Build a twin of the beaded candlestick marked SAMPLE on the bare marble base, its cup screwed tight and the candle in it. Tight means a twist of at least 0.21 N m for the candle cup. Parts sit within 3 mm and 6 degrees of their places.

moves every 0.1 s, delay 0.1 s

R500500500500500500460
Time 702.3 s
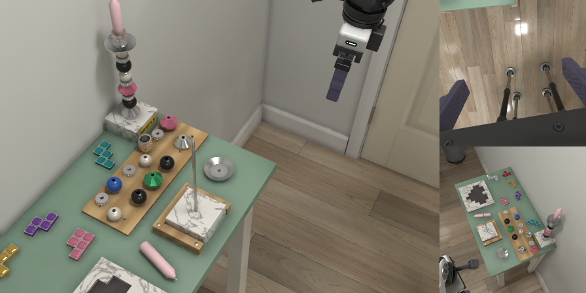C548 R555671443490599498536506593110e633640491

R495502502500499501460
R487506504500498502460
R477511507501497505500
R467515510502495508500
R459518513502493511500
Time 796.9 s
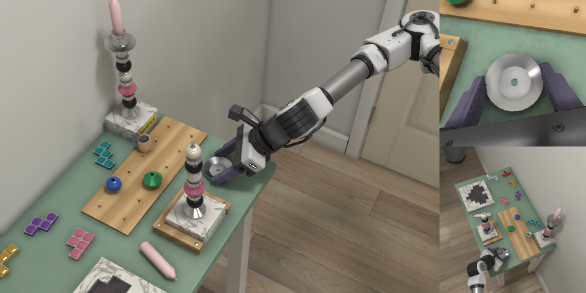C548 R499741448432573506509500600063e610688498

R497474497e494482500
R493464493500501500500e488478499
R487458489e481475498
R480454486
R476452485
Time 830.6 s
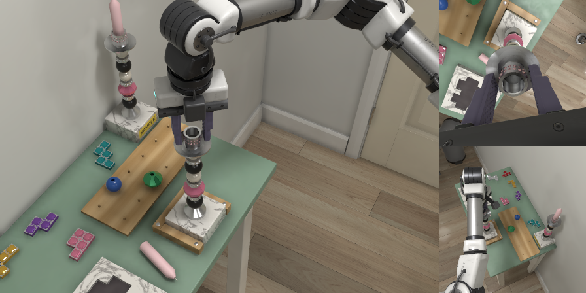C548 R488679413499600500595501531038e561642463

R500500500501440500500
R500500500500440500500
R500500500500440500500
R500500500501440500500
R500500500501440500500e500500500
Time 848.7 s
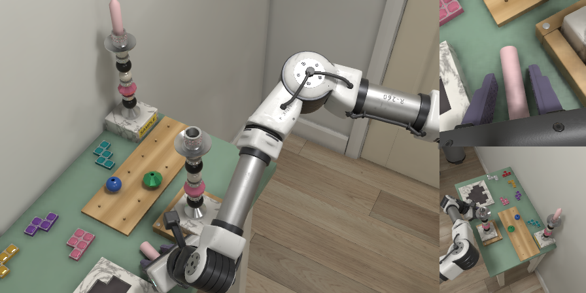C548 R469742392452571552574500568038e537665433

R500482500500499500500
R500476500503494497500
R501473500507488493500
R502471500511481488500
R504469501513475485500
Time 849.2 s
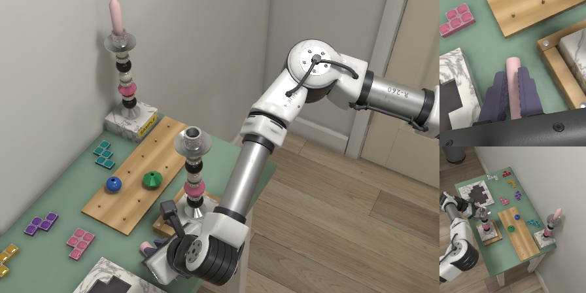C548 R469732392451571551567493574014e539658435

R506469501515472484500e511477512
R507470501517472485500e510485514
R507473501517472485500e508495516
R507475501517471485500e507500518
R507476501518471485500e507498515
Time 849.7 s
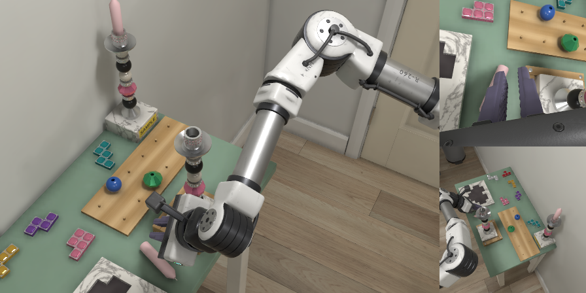C548 R472716392447571546520458588014e544649441

R507476501519471486500e508496514
R507477501518471486500e508496513
R507477502518471486500e508497514
R508478502519471487500e509495513
R508478502520471488500e508497513
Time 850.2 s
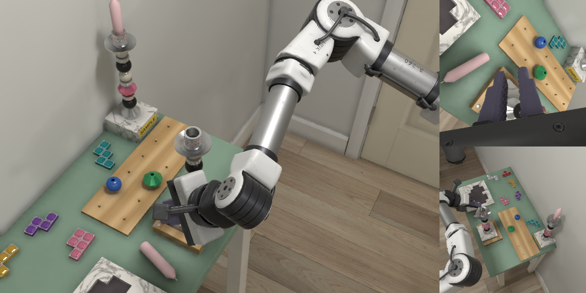C548 R476704393443572540462434565014e548647449

R508478502520471488500e509496513
R508478503520471488500e508499513
R508479503520471489500e509499513
R508479503520471489500e510494511
R509478503520471489500e509497511
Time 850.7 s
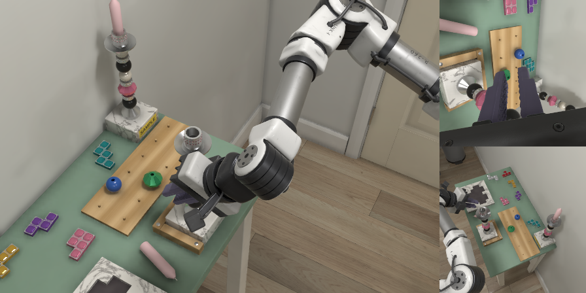C548 R480692394439572534427433510014e553646456

R509477503521471490500e511495512
R509478504521471491500e510498512
R510477505521471491500e510499512
R511477505522471491500e513493512
R511475506522472492500e512495511
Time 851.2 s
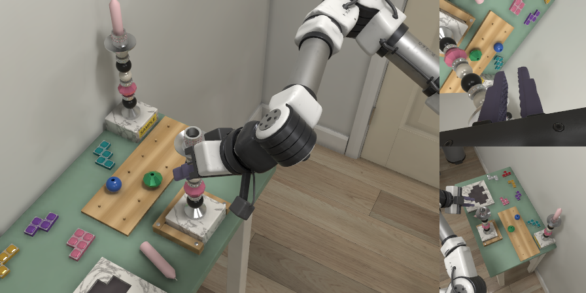C548 R485680396436572527428455448014e558644462

R511475506521473493500e510500511
R511477506519475494500e512497511
R510479506516479495500e514491509
R509480505513483496500e513490507
R507484504510487497500
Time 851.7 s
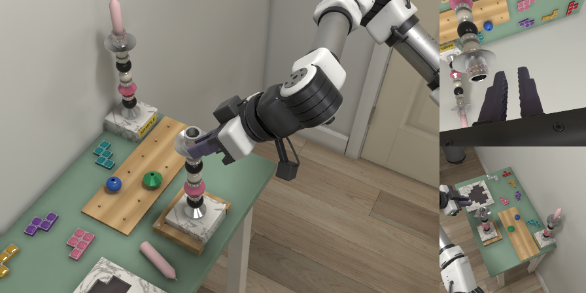C548 R491668399433571522458488410014e565641468

R505488504508491498500
R503494502
hold
R500500500500500500500
hold
R500501500499501500524
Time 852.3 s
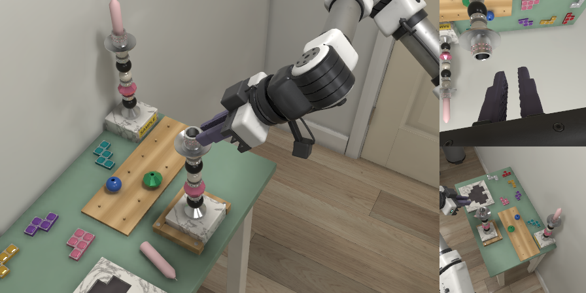C548 R493663400432571520471500404014e569638469

R497507499496505501500
R495513498492510502500
R493519496487517504500
R492523495483522505500
R491525495480526506500e482517492
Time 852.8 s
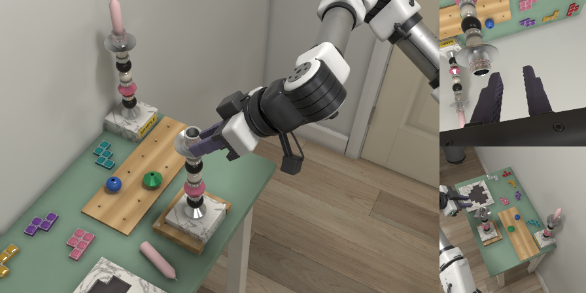C548 R491669399433571523455485412033e566640468

R491526495478528507500e481520491
R492525495478529508500e482521491
R492523495478530509500
R492522495478530509500
R493521496479529509500e489510491
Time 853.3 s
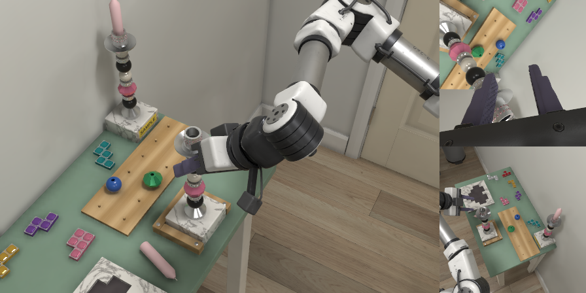C548 R486682397436572529424450458038e557650464

R493521497479529510500e492504491
R493520497479530511500e491506490
R493520496480530511500e492502490
R493520496480529511500e491505489
R493519497480529512500e492505490
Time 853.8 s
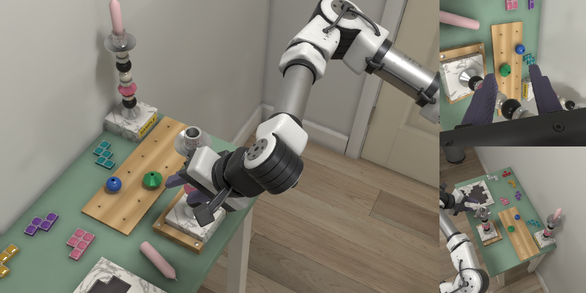C548 R482693395440572535431431522038e551654458

R493520498480529512500e492506490
R492519498481529513500e492508490
R492520498481530513500e492505489
R492521498481530514500e492505488
R492520498481529514500e493502488
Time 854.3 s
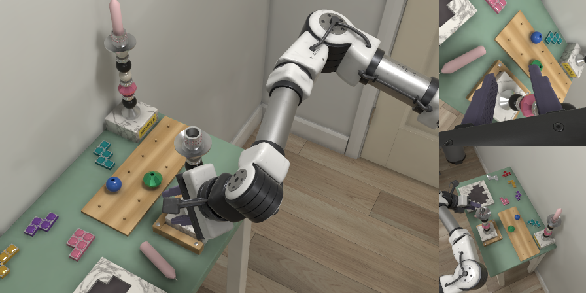C548 R478703394444572542473437573038e547657453

R492521498482529514500e493508490
R492521499482529515500e492516491
R491523498482529516500e492513489
R490523498483529516500e492511487
R491523498484528515500
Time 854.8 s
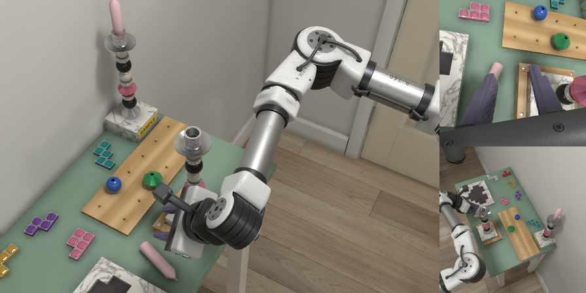C548 R474715393448571547532465588038e543662447

R492523499485525514500
R492521499488521512500
R492519498491518510500e495513490
R494515498493513508500e496502490
R496511498495509506500e498499494
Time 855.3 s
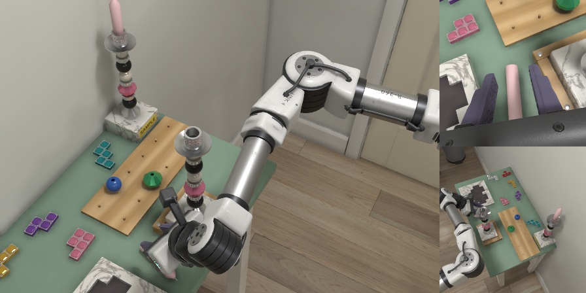C548 R470726392452571552569495572038e539672441

R498506500497505503500
hold
hold
hold
R500506500
R500513500
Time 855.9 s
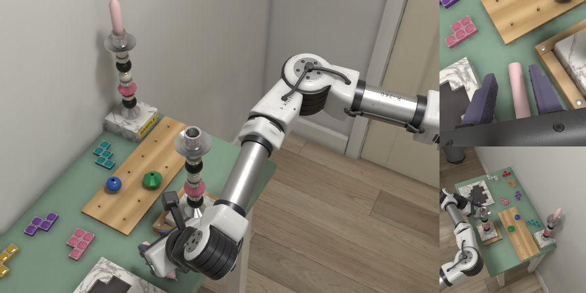C548 R469728392452571552574500568038e539672440

R500519500
R499522499500499501500
R500522500
R500519500
R500514500
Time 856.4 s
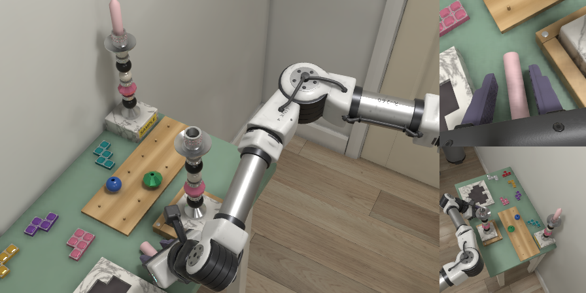C548 R469738392451571552573500568038e538677439

R500510500
R500506501
R500503500
hold
hold
R500501500500500499476
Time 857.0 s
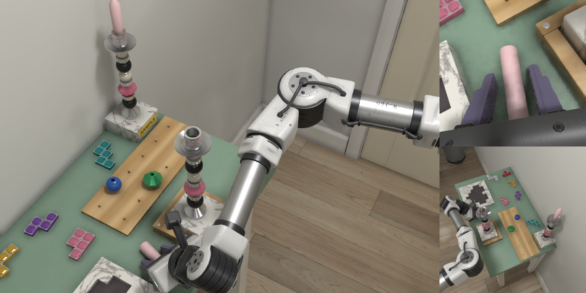C548 R469742392451570552573500568038e538679439

R500499500
hold
hold
hold
hold
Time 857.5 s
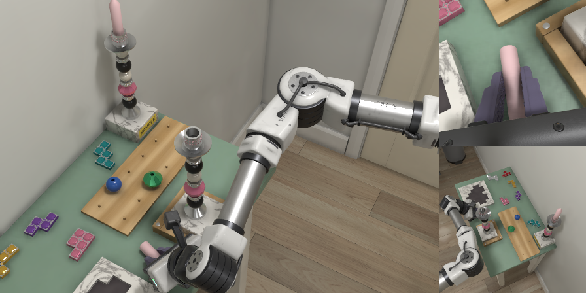C548 R469742392452571552573500568020e538679439

hold
R500500500500500500493
R500500500500500500504
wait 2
R500490500
R500481500501499500500
R500475500503494497500
R501474500506488493500
R502470500511481489500
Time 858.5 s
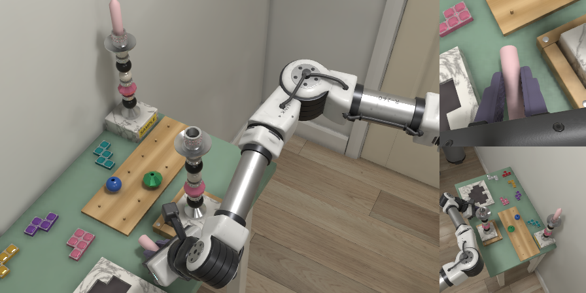C548 R469734392451571551569496572020e538675440

R505469500514476486500
R506469500516473484500
R507471501517472484500
R507473501517471484500
R507474501517471484500
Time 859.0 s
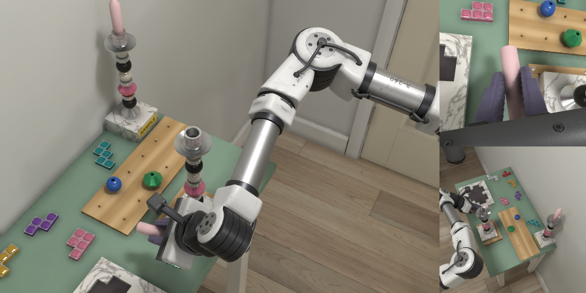C548 R471718392447571547525461588020e542660443

R507475501517471485500
R508476501518471486500
R508477501518471486500e509488510
R507477501519471486500e508495513
R507478502519471487500e507500514
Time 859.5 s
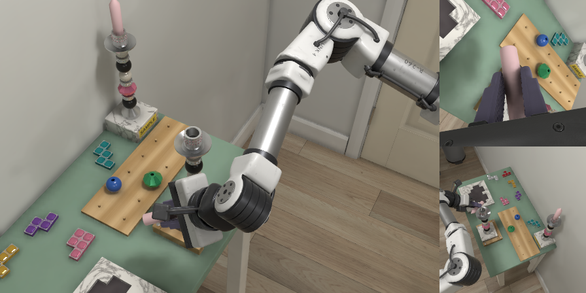C548 R476705392443572540467436569020e548647448

R508478503519471488500e509496513
R508478502519471488500e508499513
R508478502520471489500e510494511
R508479503520471489500e509495510
R509478503521471489500e509496511
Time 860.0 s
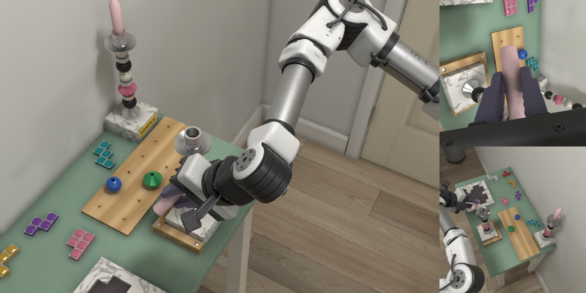C548 R480694393439572534428432516020e552646455

R509478504521471490500e510494511
R509478504521471490500e510498512
R509477504521471491500e511496512
R510477505521471491500e510499512
R510475505522471492500e510499512
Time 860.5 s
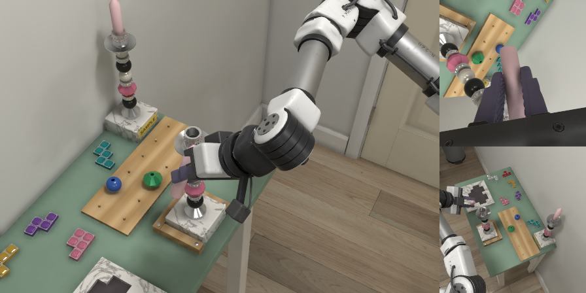C548 R484682395436571528426452453020e558644461

R511476506522472492500e513494511
R511476506521474493500e515489510
R511476506519476494500e510499510
R510478506516479494500e507503509
R508481506513483495500e509498508
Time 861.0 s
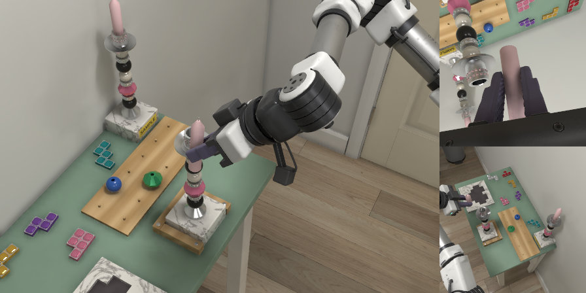C548 R490669398433571522456486412020e564642467

R507484504510487497500e509493505
R505488503508491499500
R503494502
hold
R500500500500500500500
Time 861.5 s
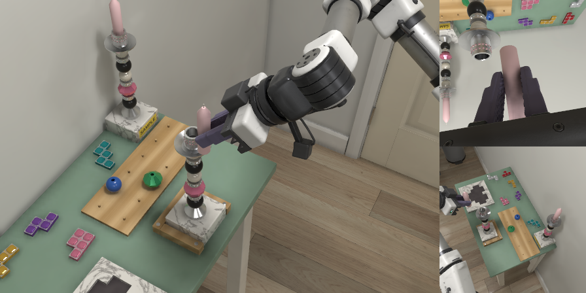C548 R493663400432570520471500404020e568640469

hold
R499500501
R498501505
R496501510
R493502517
R491502521
R490503522
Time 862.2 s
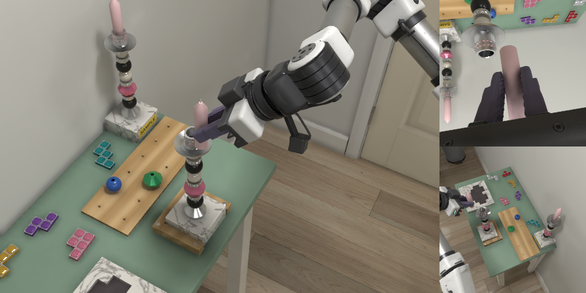C548 R491663404432570520471500404020e569641472

R491502521
R493501516
R496501510
R498501505
hold
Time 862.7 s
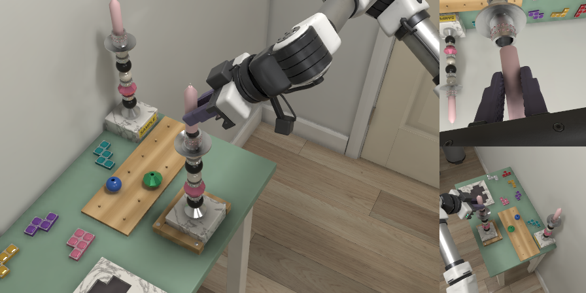C548 R487664413432570520471500404020e573644476

hold
hold
R501501499
R502503499
R502505499
R501505500
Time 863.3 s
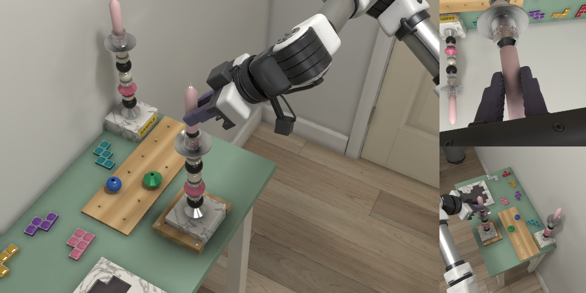C548 R488665414432570520471500404020e573644477

R500505500
R500506500
R500506500
R500506500e498506501
R501506500
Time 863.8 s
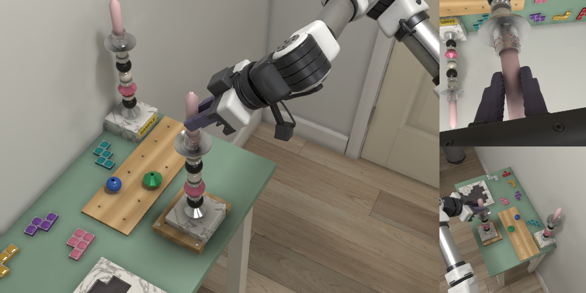C548 R488668414432570520471500404020e573645477

R501506499
R500505500
R500505500
R500506500
R500506500
